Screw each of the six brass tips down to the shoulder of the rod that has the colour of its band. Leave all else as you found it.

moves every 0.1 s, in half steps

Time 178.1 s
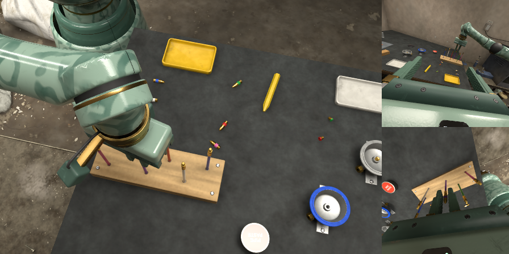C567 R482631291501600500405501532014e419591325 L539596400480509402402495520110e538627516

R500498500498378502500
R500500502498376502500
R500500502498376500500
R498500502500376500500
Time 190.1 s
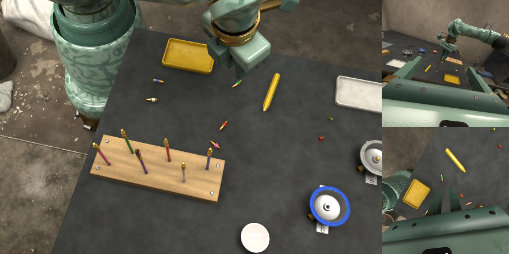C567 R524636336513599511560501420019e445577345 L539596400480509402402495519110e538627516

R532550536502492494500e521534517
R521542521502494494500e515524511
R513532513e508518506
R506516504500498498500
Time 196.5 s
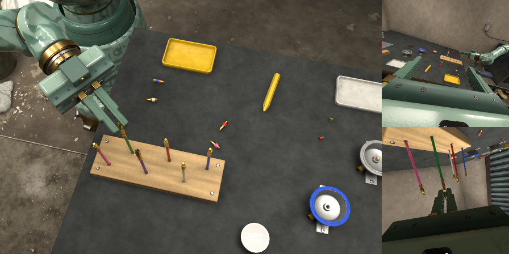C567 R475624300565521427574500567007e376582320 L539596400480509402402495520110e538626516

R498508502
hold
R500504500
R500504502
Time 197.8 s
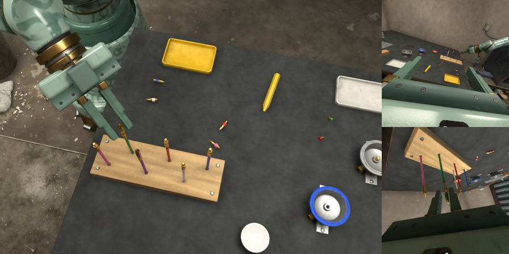C567 R475626300548568445575501566018e380563325 L539596400480509402402495520110e537626516

R500494502553476555500e536504496
R498498504551454557500e549534485
R498498506541428558500
R498500506529410556500
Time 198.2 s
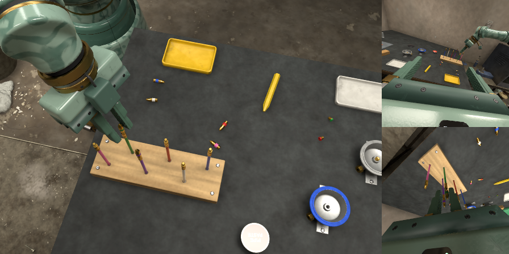C567 R474625300524596484550502587018e390566323 L539596400480509402402495519110e538626516

R500500506517400553500
R498502504506394540500
R498500502499388524500
R496500500495386510500
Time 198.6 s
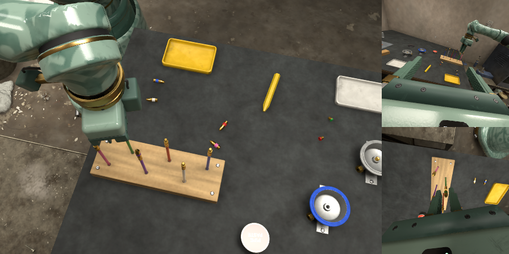C567 R475625301501600501476500597018e405570324 L539596400480509402402495519110e538626516

R498500500498384504500
R498502500498384502500
R500500500498386500500
R498500500498386500500e500526494
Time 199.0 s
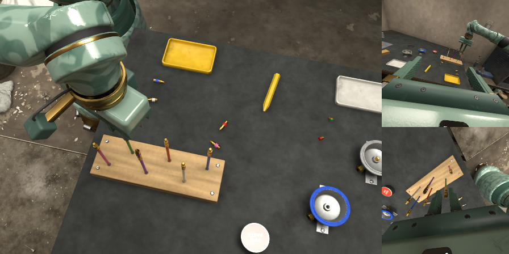C567 R475625300500600500412500547018e406577322 L539596400480509402402495520110e538626516

R498500502498384500500
R500500502498384500500
R500500502500384502500
R498500500498386502500
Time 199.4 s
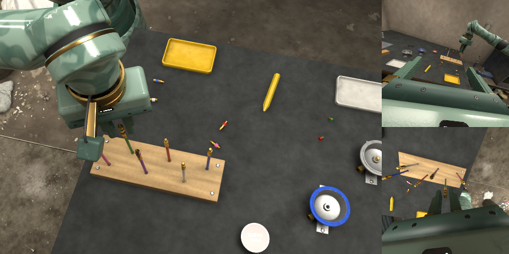C567 R475625301500600500406500466018e406583321 L539596400480509402402495520110e538626516

R500500500498386500500e504520498
R498498500500384500500
R500498502500384502500
R500500502500396500500
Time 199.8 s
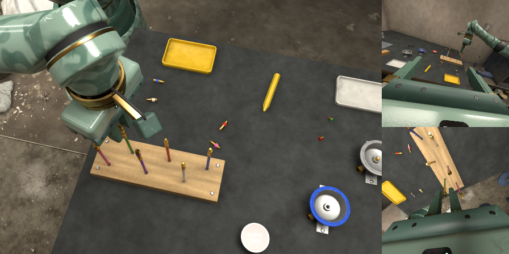C567 R474625300500600500462500407018e408588321 L539596400480509402402495520110e538626516

R500500502498418500500
R498500500498446500500
R498500500500474500500
hold
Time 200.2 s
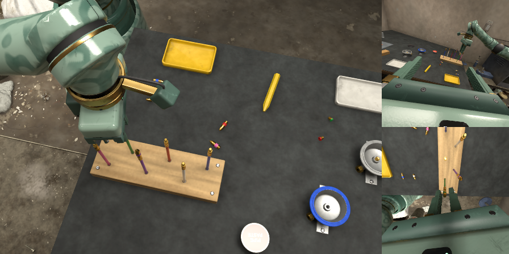C567 R474625300500600500504500400018e408591321 L539596400480509402402495520110e538626516

hold
R500496502500552500493
R500494504500600500500
R500494504500622500500
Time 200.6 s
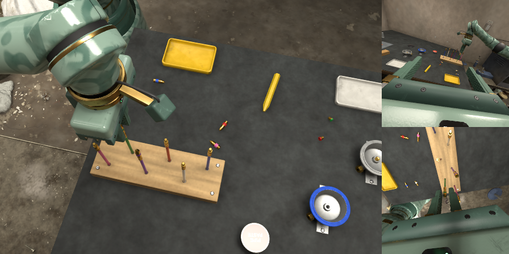C567 R475625301500600500470500405018e408588321 L539596400480509402402495520110e538626516

R500498502502624500500
R500500500502624500500
R498500500500622500496
R498498500500622498500
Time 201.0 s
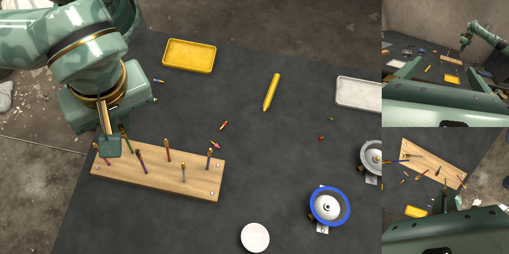C567 R475625301499600500407500463008e406582322 L539596400480509402402495520110e538627516

R500498502500624498497e496464504
R500498502502624500500
R500498502502624500500
R500498502500622500500
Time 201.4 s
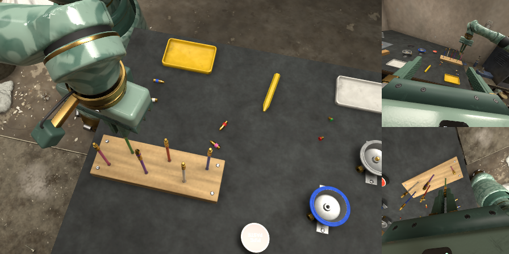C567 R475625301500600501414500550007e406575323 L539596400480509402402495520110e538627516

R500498500500622500500
R500498500502622498500e499466510
R500498500502622498500
R500498500500624500500
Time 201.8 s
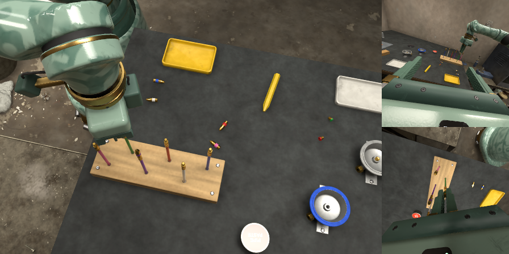C567 R475625301500600500474500596007e406568324 L539596400480509402402495520110e538627516

R500498500500624500500
R500498500500624498500
R500498500500624498500e502488504
R500498500502624498500e498502498
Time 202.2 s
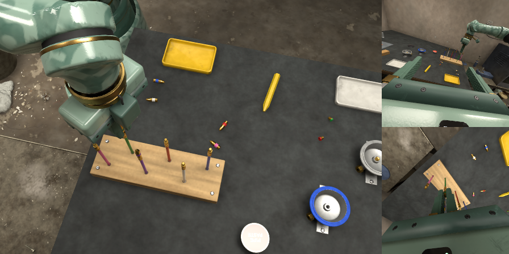C567 R475625301500600500568500574007e407564326 L539596400480509402402495520110e538627516

R500498500502624498500e498506496
R500498500500624498500e500500500
R500498500500622500500e500500498
R500498500500624498500e498500500
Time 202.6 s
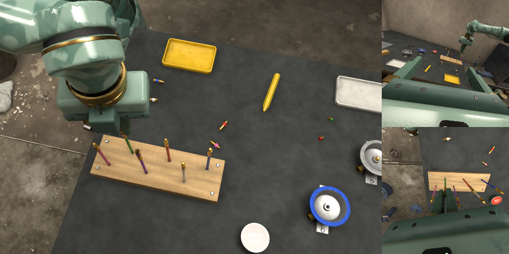C567 R475625301499600500600501494007e407564326 L539596400480509402402495520110e538627516

R500498500500624498500
R500498500500624498500
R500498500500616498500
R500498500500574498500
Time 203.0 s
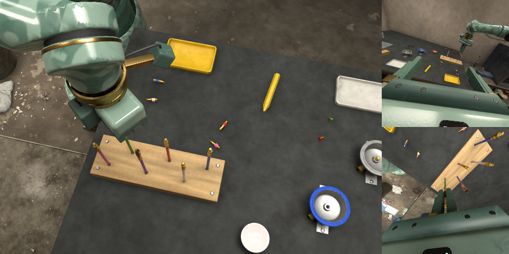C567 R475625301499600500558500419007e408560328 L539596400480509402402495520110e538627516

R500498500500528498500
hold
hold
R500498500500450500507
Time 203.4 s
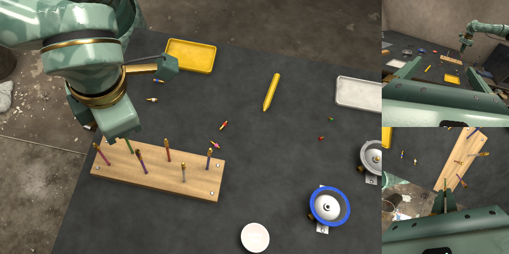C567 R475625301500600500548500412007e408560329 L539596400480509402402495520110e538627516

R500498500498400500500
R498500500498376500500
R498500502498378500500
R500500502500378502500
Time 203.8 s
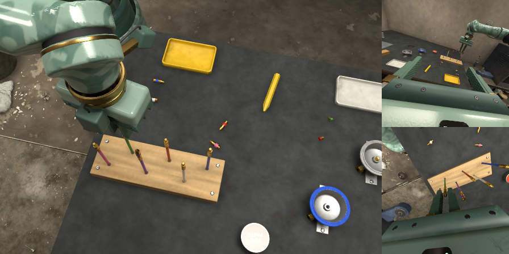C567 R475625301500600500596499472014e406566325 L539596400480509402402495520110e538627516

R500500500500376502500
R500500500500376502500
R498500500498376500500
R498498502498376500500
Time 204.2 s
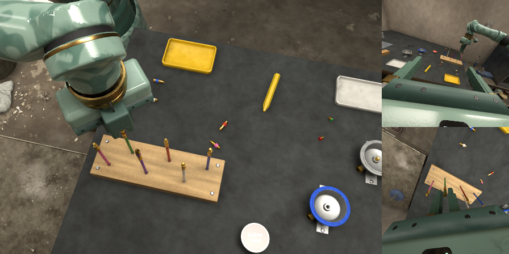C567 R475625301500600500582500558014e405573323 L539596400480509402402495520110e538627516

R500498502498376500500
R500500500500376502500
R500500500500376502500
R500500502498376502500
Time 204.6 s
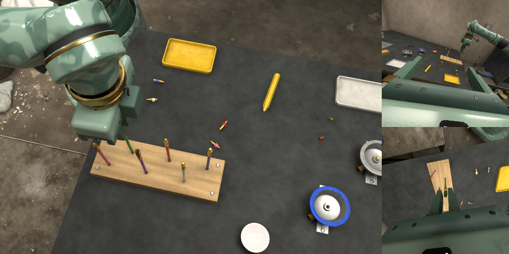C567 R475625301500600501517499598014e406580322 L539596400480509402402495520110e538627516

R498500502498376500500
R498500502498378500500
R500500500498378502500
R500500502498376502500
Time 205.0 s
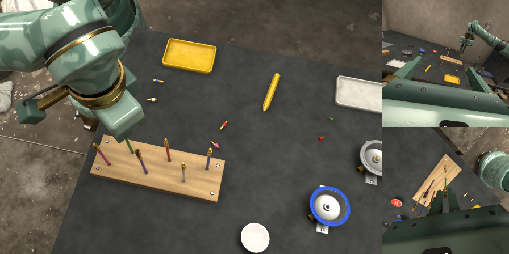C567 R474625301500600500434500575014e407586321 L539596400480509402402495520110e538627516

R500498502500376502500
R498498500500376500500
R498500500500376500500
R500500502498376500500e506518502
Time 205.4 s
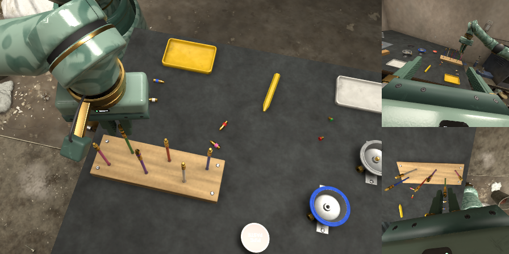C567 R474625301500600501400500496014e409592321 L539596400480509402402495520110e538627516

R500500502498376500500e502504500
R500498502498376500500e500498500
R498500500498376502500e500500500
R500498500498378500500e502502500
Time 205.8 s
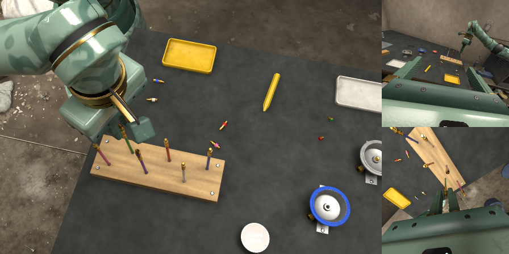C567 R475625301500600500451500413014e409593322 L539596400480509402402495520110e538626516

R500498500500384500500
R500498500500424500500e502504500
hold
hold
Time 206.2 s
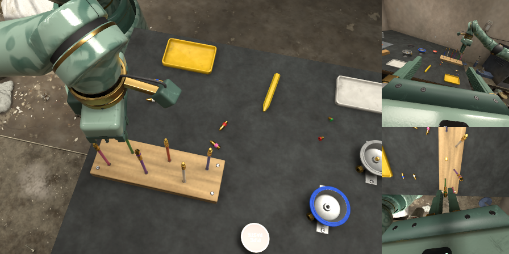C567 R475625301500600500504500400014e410594322 L539596400480509402402495520110e538627516

R498498502
R498500502500508500495
R498500500500550500500
R498500500502596500497
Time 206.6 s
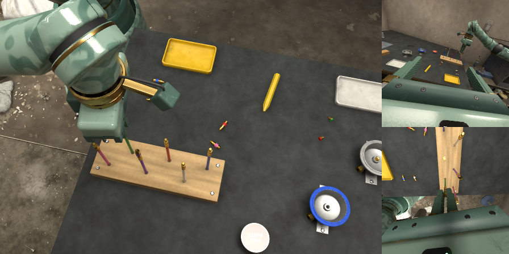C567 R475625301500600500490500400008e409593321 L539596400480509402402495520110e538627516

R498498500502618498500
R498498500500624498500
R498498500500624500500
R498498500502626500500
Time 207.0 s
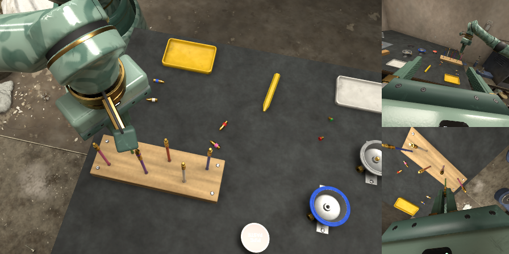C567 R475625301500600500424500434007e407586321 L539596400480509402402495520110e538627516

R498498500502624500500
R498498500500624500500
R498498500500624500500
R498498500500626500500
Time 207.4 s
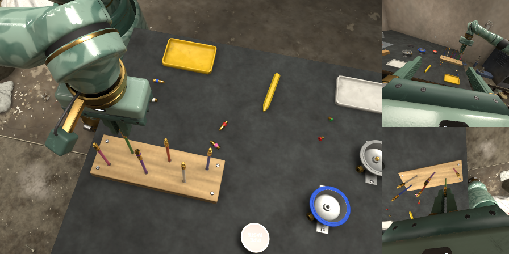C567 R475625301500600500404500529007e405580322 L539596400480509402402495520110e538627516

R498498500502624500500
R496498500502622500500
R496498500500624498500
R496498500500624500500
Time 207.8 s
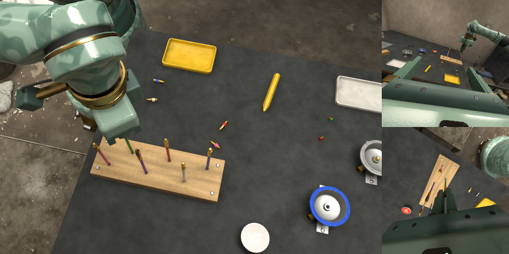C567 R475625301500600500463500593007e405574323 L539596400480509402402495520110e538627516

R496498500500624500500e501466510
R496498500502622500500
R496498500502624500500
R496498500500626500500e507464514 Le500498500
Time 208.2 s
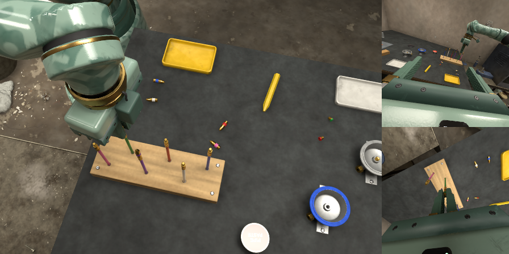C567 R475625301500600500549500587007e406567325 L539596400480509402402495520110e538627516

R496498500500624500500e505474510
R496498500500622500500e502492502
R496498500502624500500e500500500
R496498500500624500500e500500498
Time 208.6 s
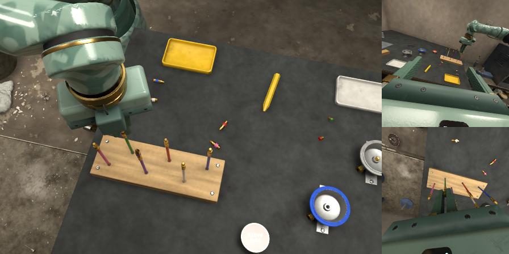C567 R475625301500600500599500515007e407564326 L539596400480509402402495520110e538626516

R496498502500624500500e500498500
R498498500500624500500e500498500
R498498502502622498500
R498498500500614498500
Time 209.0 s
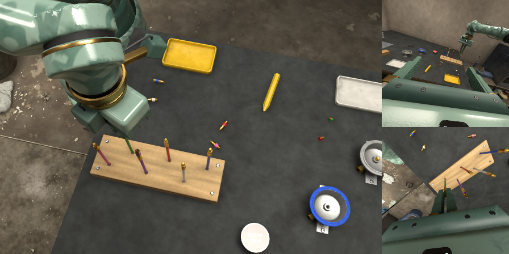C567 R474625301500600500581500441007e407563327 L539596400480509402402495520110e538626516

R498498500500574500500
hold
R498498500500504500500
hold
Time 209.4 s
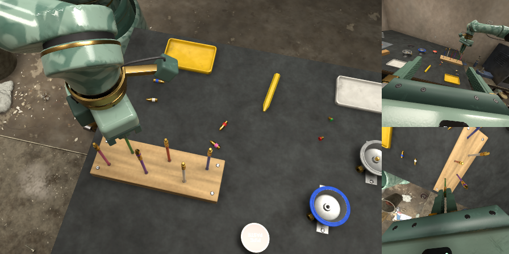C567 R474625301500600500548500412007e408561328 L539596400480509402402495520110e538626516

hold
R498498500500448500507
R498498500498400502500
R498498500498376502500
